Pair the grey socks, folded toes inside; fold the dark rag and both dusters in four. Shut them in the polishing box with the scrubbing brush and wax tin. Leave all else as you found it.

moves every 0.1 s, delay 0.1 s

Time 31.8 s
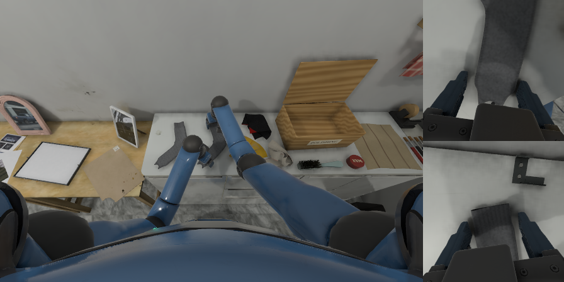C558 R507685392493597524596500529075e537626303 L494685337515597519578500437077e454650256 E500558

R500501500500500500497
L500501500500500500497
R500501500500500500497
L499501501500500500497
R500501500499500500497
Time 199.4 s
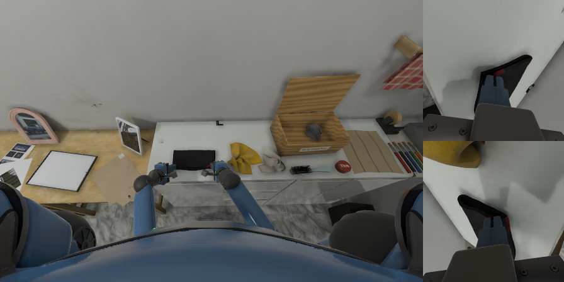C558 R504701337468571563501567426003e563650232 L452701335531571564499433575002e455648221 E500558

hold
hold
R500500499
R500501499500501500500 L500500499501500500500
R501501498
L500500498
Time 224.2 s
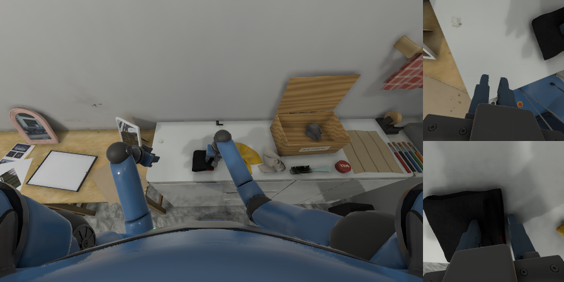C558 R502704345479598500598521501045e545646272 L437669332516591537586505449017e449651242 E500558

hold
R500502500500500499496
hold
R501502499499500499496
L500500500
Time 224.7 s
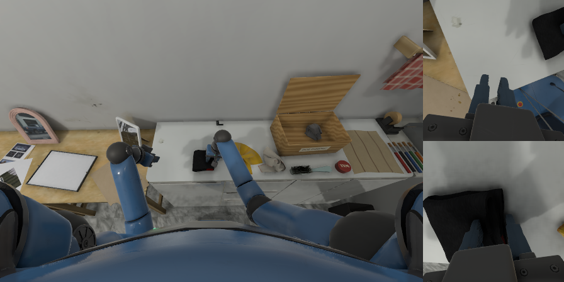C558 R502704346479598500598521501035e545646272 L437669332516591537586505449017e449651242 E500558

R501502500500500499496
hold
R502502499500500500496
hold
R501503499500501499496
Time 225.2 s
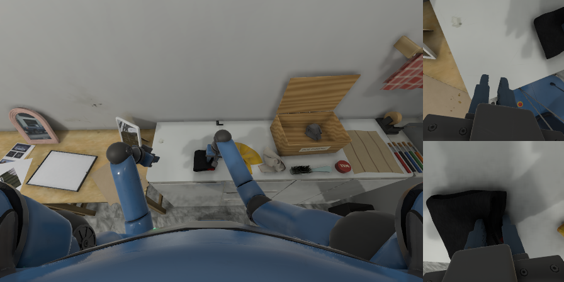C558 R502704346478598500598522501028e545646272 L437669332516591537586505449017e449651242 E500558

hold
R501503499499500499496
hold
R502503500500500499496
hold
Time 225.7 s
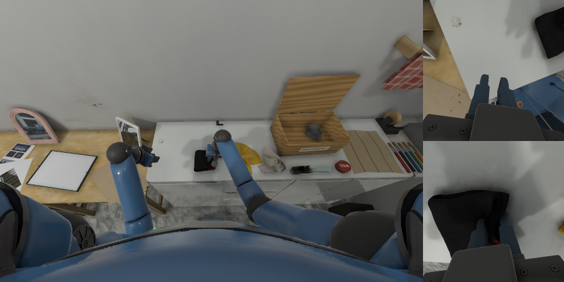C558 R502704346479598500598521500019e545646272 L437669332516591537586505449017e449651242 E500558

R501503499499500499496
hold
R502504499500500499496
hold
R501504499500500500496
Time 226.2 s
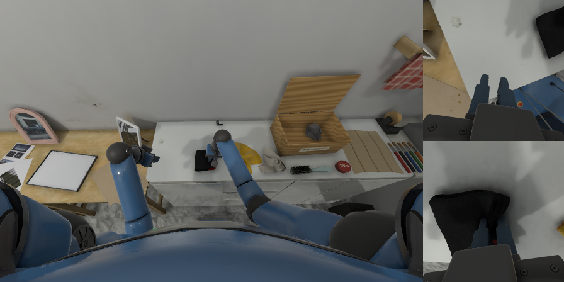C558 R502703346479598500598521501015e545646272 L437669332516591537586505449017e449651242 E500558

hold
R502504499499500499500
hold
R501504499499500499497
R501504499500500499506
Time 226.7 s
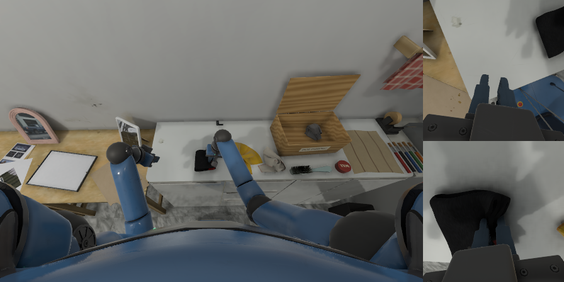C558 R502703346479598500598521501013e545646272 L437669332516591537586505449017e449651242 E500558

hold
R501502499
R499499499500500498500
R498494499500500498506
R497489499501500498500
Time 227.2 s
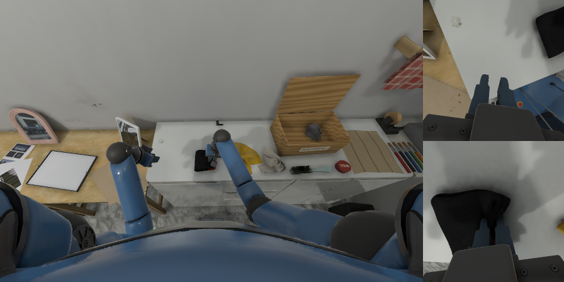C558 R501702345480598501598520501011e545646271 L437669332516591537586505449017e449651242 E500558

R498487499501500498506
R498485500501500498500
R499484500501500499500
R500483501502500499500
R500480502504500498500
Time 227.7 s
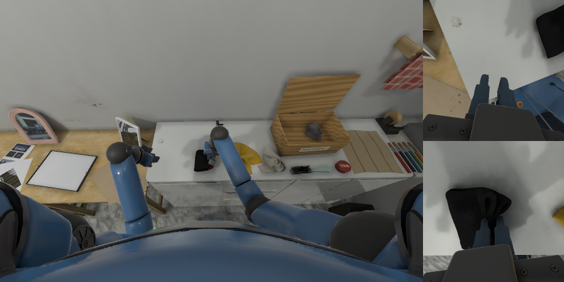C558 R501695345483598503599517501010e544646271 L437669332516591537586505449017e449651242 E500558

R500475504506500498500
R501473506507500498500
R502473507507500498500
R501473508506500498500
R501473509506500498500
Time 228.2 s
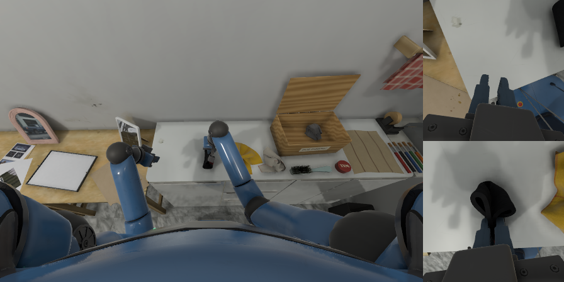C558 R501681348487598514599513503010e543646271 L437669332516591537586505449017e449651242 E500558

R502473510506500498500
R502473510506500498500
R504473512506500497500
R507473514506500496500
R511474516506500497500
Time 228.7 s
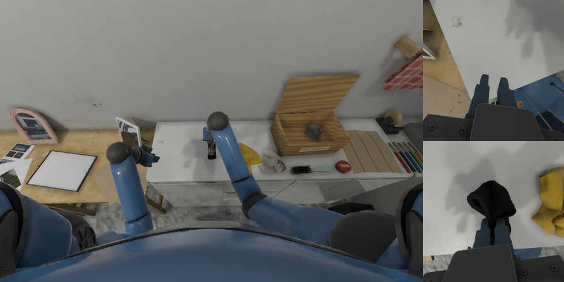C558 R503666354491596526600508504010e541644274 L437669332516591537586505449017e449651242 E500558

R514476518506500497500
R516478519506500497500
R518480520506500497500
R519481520505500497500
R519481520505501497500
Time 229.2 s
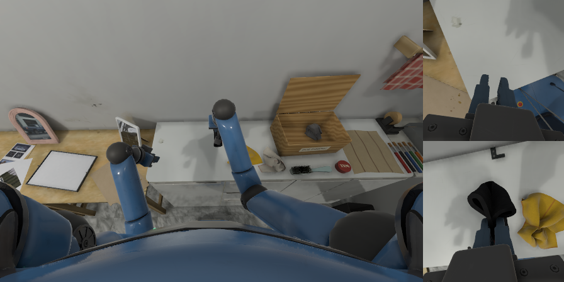C558 R511653364496593536600503504010e540641280 L437669332516591537586505449017e449651242 E500558

R519482520505500497500
R519483520504500498500
R515486516503500498500
R511491511503500498500
R506495506
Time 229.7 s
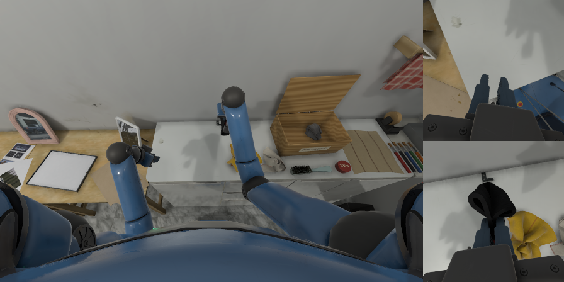C558 R520645374500591542600498504010e541638287 L437669332516591537586505449017e449651242 E500558

hold
hold
hold
hold
hold
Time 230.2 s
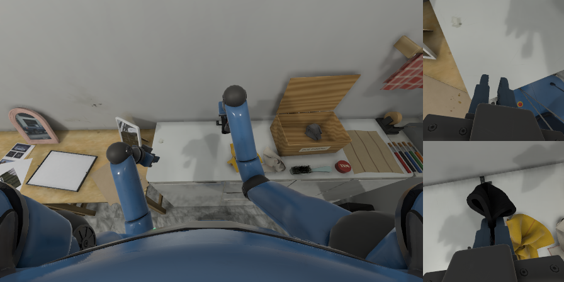C558 R521644375500590544600498504010e542638288 L437669332516591537586505449017e449651242 E500558

hold
hold
hold
hold
hold
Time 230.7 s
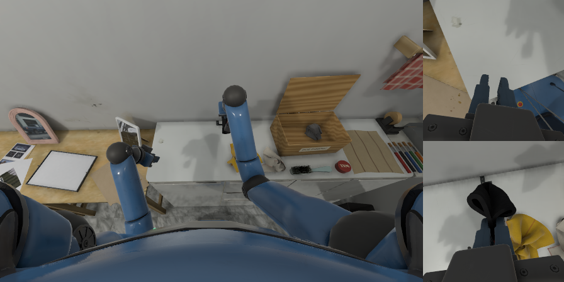C558 R521644375500590544600498504010e542638288 L437669332516591537586505449017e449651242 E500558

hold
hold
hold
hold
hold
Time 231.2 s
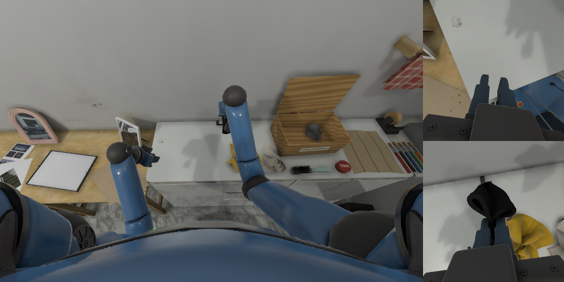C558 R521644375500590544600498504010e542638288 L437669332516591537586505449017e449651242 E500558

R501496499
R502493499501500500500
R502490499502500500500
R502488499502500500500
R502489499502500500500
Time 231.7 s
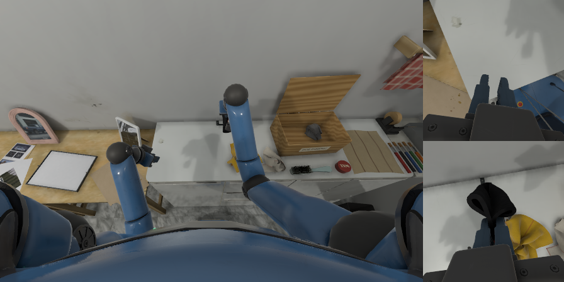C558 R522641375500589545600498504010e542638288 L437669332516591537586505449017e449651242 E500558

R502492499502500500500
R501495499
hold
hold
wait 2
B500496500
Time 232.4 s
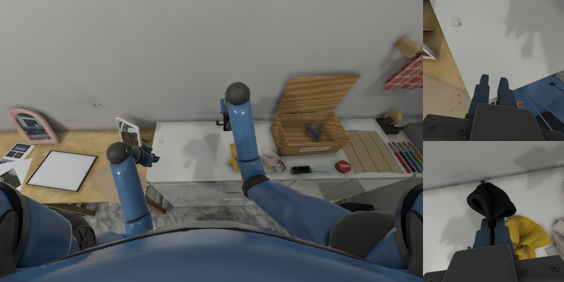C558 R523638375500588547600498504010e542637289 L437669332516591537586505449017e449651242 E500558

B500488500
B500478501
B500469501
B500461500
R504500500500499501500 B500454500
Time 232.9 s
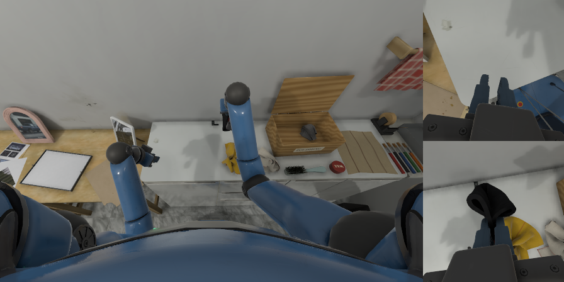C558 R523638375500588547600498504010e541637289 L437669332517591537586505449017e448651242 E500558

B500449501
R501500500500500500500 B500444502
B500442502
B500440501
B500440501
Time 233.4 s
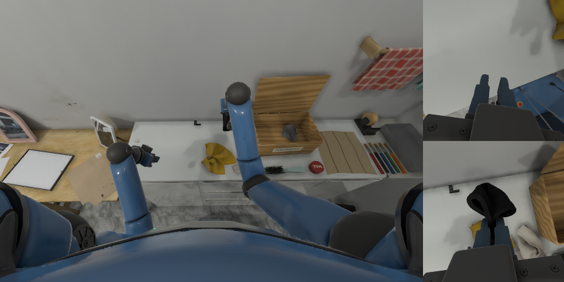C558 R523638375500588547600498504010e539637289 L437669332517591537586505449017e446651242 E500558

B500440501
B500443501
B500448501
B500453501
B500460501
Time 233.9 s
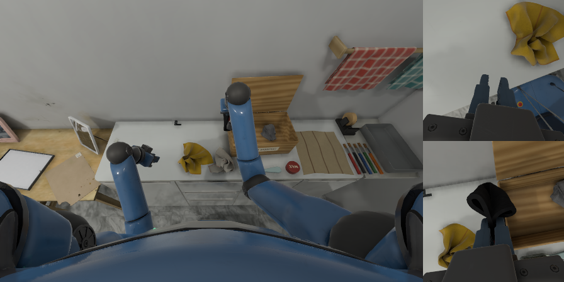C558 R522638375499588547600499504010e538637289 L437669332516591537586505449017e445651242 E500558

B500468501
B500476500
B500484500
B500493500
hold
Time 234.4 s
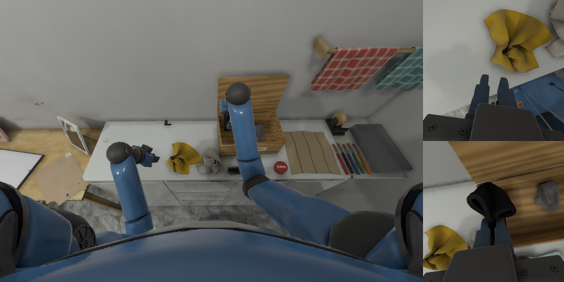C558 R522638375499588547600499504010e540637289 L436668332516591537586505449017e448651242 E500558

hold
hold
hold
hold
R503505501499500501500 B500500500
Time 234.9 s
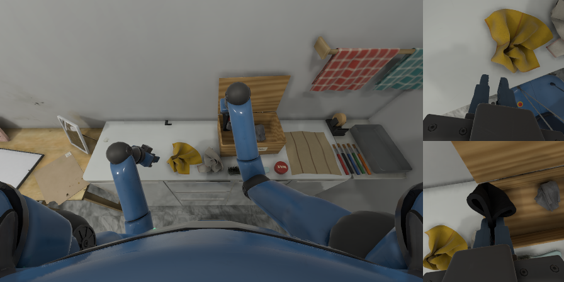C558 R523638375500588547600498504010e542637289 L437669332517591537586505449017e449651242 E500558

R503510502497499501500
R504517504494498502500
R505522506492498503500
R506524506492498503500
R505525506492498503500
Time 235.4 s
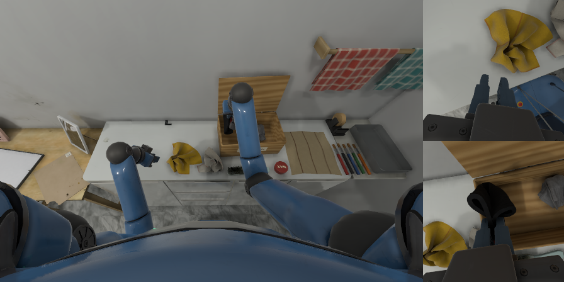C558 R525647377495593538600503506010e544637290 L437669332516591537586505449017e449651242 E500558

R503525506492498503500
R502524506492498503500
R500523505493499504500
R499523506494499504500
R499523506493499504500
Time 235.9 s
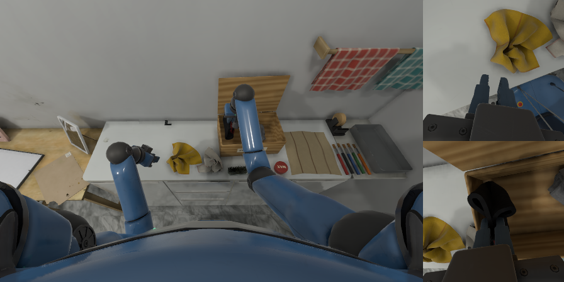C558 R526660380488597523599510508010e547635294 L437669332516591537586505449017e449651242 E500558

R500522506493499504500
R500521505493499504500
R500521504494499504500
R500519504495499504500
R500517504496499505500
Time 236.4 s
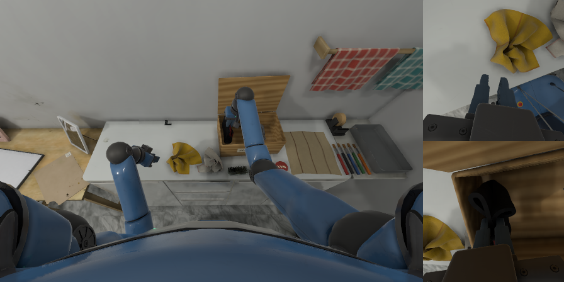C558 R526673383481598510598518508010e548631299 L437669332516591537586505449017e449651242 E500558

R501516503497500505500
R502515503498500505500
R504514502498499506500
R507512501499499506500
R510509501500500505500
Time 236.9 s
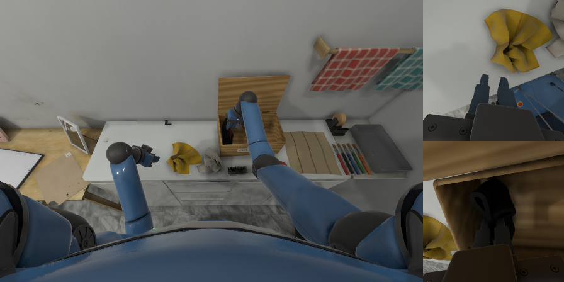C558 R527682385471596505596528508010e551629302 L437669332516591537586505449017e449651242 E500558

R511509501500500504500
R511509501500500504500
R511509501500500503500
R511510501500500502500
R510510500500500502500
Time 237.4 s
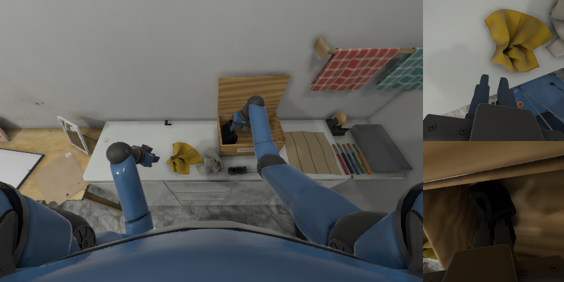C558 R533687386465594505593535508010e555629303 L437669332516591537586505449017e449651242 E500558

R510510500500500502500
R510511501
R509511501500500501500
R509510500500500501500
R508509499
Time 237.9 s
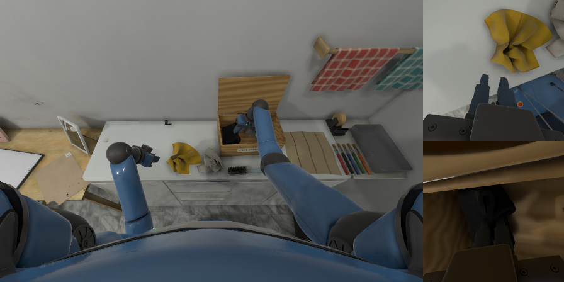C558 R538693386462593504593537508010e558628304 L437669332516591537586505449017e449651242 E500558

R507509500
R506509500
R506508500
R504506500
R503505500
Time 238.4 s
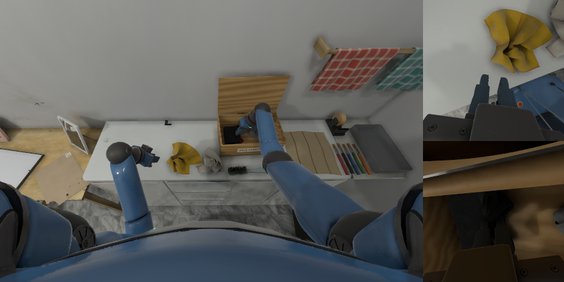C558 R542698386462593504592537508010e560627305 L437669332516591537586505449017e449651242 E500558

hold
hold
hold
R500500500500500500514
hold
hold
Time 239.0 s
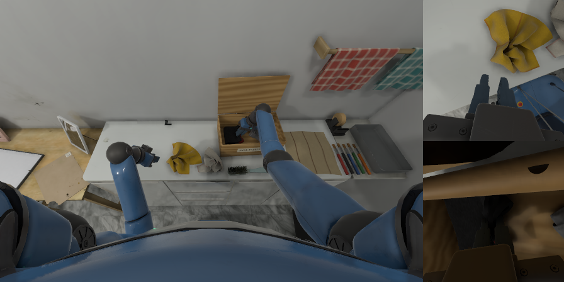C558 R543699386462593505592537508012e560626306 L437669332516591537586505449017e449651242 E500558

hold
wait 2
R502499500
R504498500
R507496500
R510495500
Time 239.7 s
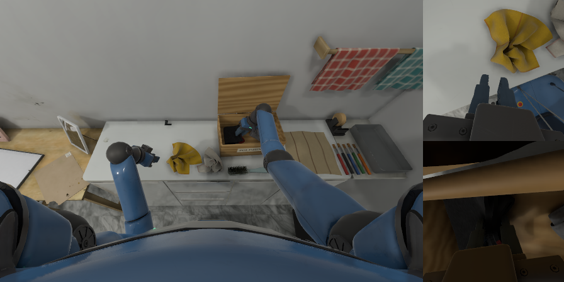C558 R544699386462593504592537508024e561626306 L437669332516591537586505449017e449651242 E500558

R512493500500500499500
R511490500
R509482500501500497500
R507473499502500495500
R503467498503501494500
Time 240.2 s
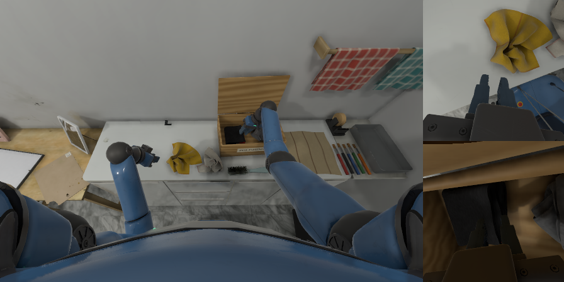C558 R549693386465593505593535508024e562627304 L437669332516591537586505449017e449651242 E500558

R499464496505501493500
R496462494506501493500
R494461493507501493500
R491461491508501493500
R490462489508501493500
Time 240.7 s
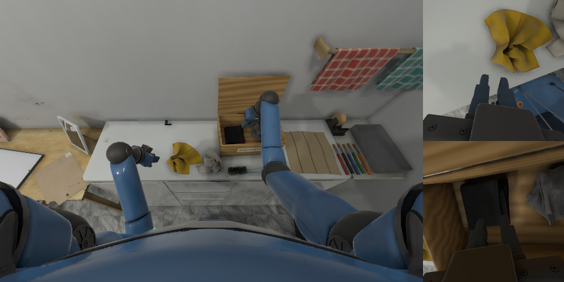C558 R549673384477596516597522509024e559634297 L437669332516591537586505449017e449651242 E500558

R488463487509502493500
R487466486509502494500
R488474488507501496500
R491483491505501497500
R496492495
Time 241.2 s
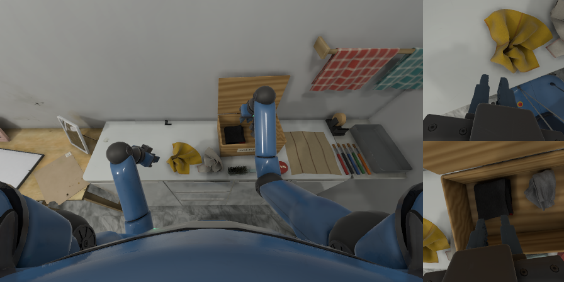C558 R543654377489594532599509509024e554638289 L437669332516591537586505449017e449651242 E500558

hold
hold
hold
B500501500
B500507500
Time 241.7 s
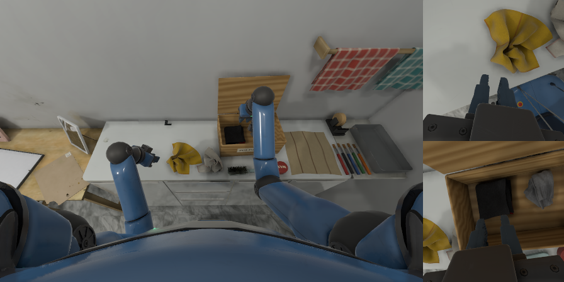C558 R541652376490594533599507508024e553639288 L437669332516591537586505449017e449651242 E500558

B500519500
B500533500
B500543501
R493498500 B500548501
B500548501
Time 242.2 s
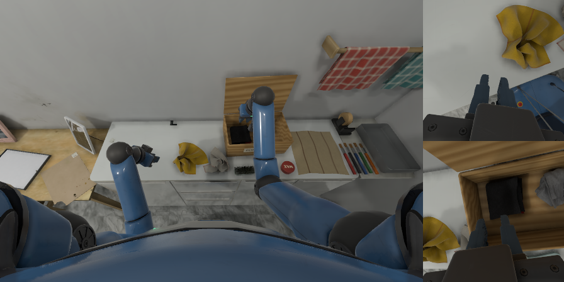C558 R541653376490594533599508508024e551639288 L436668332516592537586506449017e447651242 E500558

B500544500
B500535500
B500523500
B500510500
hold
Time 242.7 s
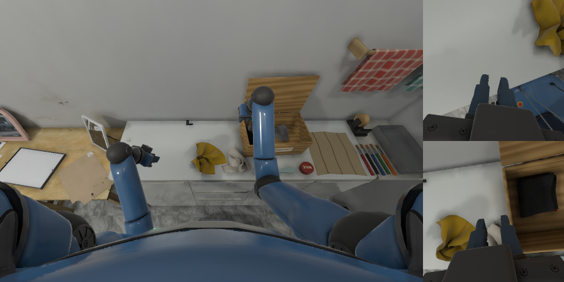C558 R542652376491594533599507508024e554639288 L438669332517591537586505449017e451651242 E500558

hold
hold
hold
hold
L507501499499500500515 B500500500
